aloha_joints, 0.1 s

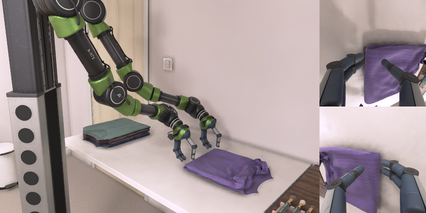R joints -47 24 48 -64 -79 -78, 533 46 56, 26 -27 -93, -73 57 -37, 38, tips 0 -28 145, 12 27 147, -12 27 147. L joints 9 23 50 68 -51 90, 678 197 57, 26 -27 -93, 65 -66 37, 39, tips 0 28 146, 12 -28 147, -12 -28 147. Torso joints 745. Base. Camera 412 -1110 590, -1 97 -25, 100 1 1
[0.164, 0.404, 0.866, 1.182, -0.891, 1.568, 0.31, 0.000, 0.028, 0.146, 0.012, -0.028, 0.147, -0.012, -0.028, 0.147, -0.822, 0.416, 0.840, -1.114, -1.386, -1.363, 0.30, 0.000, -0.028, 0.145, 0.012, 0.027, 0.147, -0.012, 0.027, 0.147, 0.745, 0.000, 0.000, 0.000]

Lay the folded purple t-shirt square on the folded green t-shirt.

[0.158, 0.429, 0.789, 1.221, -0.868, 1.508, 0.31, 0.000, 0.029, 0.146, 0.012, -0.027, 0.147, -0.012, -0.028, 0.147, -0.816, 0.441, 0.765, -1.124, -1.359, -1.318, 0.30, 0.000, -0.029, 0.146, 0.012, 0.027, 0.147, -0.012, 0.027, 0.147, 0.745, 0.000, 0.000, 0.000]
